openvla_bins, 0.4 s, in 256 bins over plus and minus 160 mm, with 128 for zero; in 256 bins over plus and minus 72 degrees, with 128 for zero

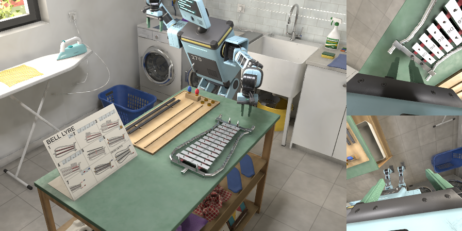R -129 -614 2501, 0 86 51, -75 -34 57, 110. L 409 -9 2016, 0 86 51, -99 -8 14, 27. Base. Camera 1145, 0 -86 -51

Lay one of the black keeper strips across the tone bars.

128 128 128 128 128 128 255 128 128 128 128 128 128 63 118 174 116
